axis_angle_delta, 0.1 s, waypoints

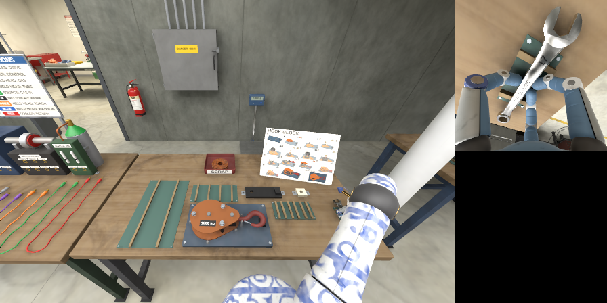R 482 -443 -3, 2 1 -100, -2 -100 -1, 17, tips 0 -25 133, 8 6 134, -13 7 133. Base. Camera 27 150 745, 80 0 -60, -1 -100 0

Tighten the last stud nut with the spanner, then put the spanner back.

position: 0.0 0.0 0.0; rotation: -0.05 0.50 -0.86 0.9; gripper: 0.1; thumb: 0.0 0.5 -0.1; index: -0.3 -0.3 -0.3; middle: 0.3 -0.2 -0.2
base: 0.0 0.0 0.0
